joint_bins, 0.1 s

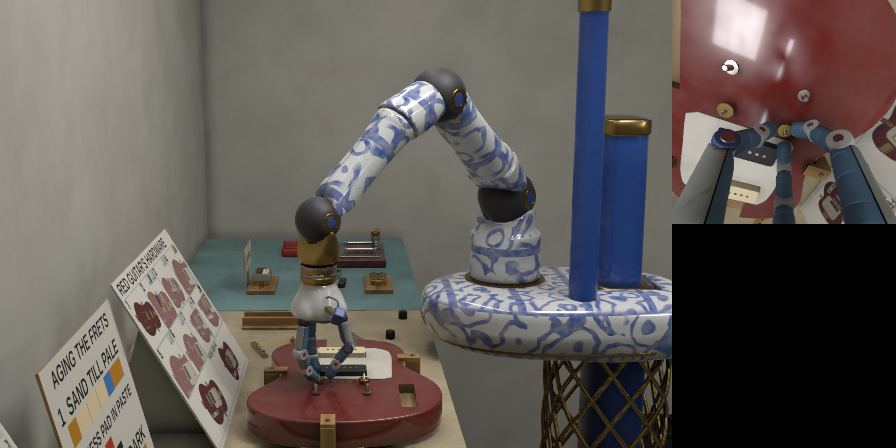R joints -55 45 -13 88 12 49 47, 427 377 75, 0 0 -100, 99 -15 0, 18, tips 0 -17 147, 15 9 147, -15 9 147. Torso joints 592. Base. Camera 387 1869 600, 1 -98 -19, -100 -1 -1

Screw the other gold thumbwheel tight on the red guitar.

133 128 134 127 123 130 88 34 128 128 128 128 128 128 128 128 128 128 128 128 128
